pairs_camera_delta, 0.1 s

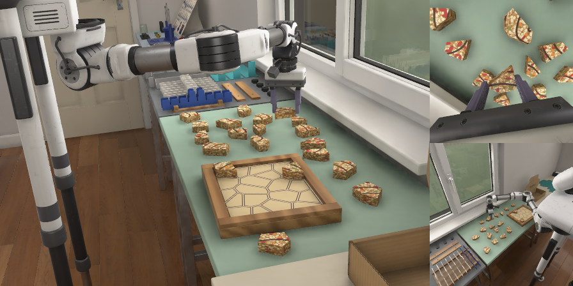R 210 -101 1465, 7 92 38, -95 -4 29, 56. Base. Camera 542, -7 -93 -37

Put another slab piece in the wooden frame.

position x=-1 y=+23 z=-58 rotation rx=-1.4 ry=-12.0 rz=-4.7 grip=-2
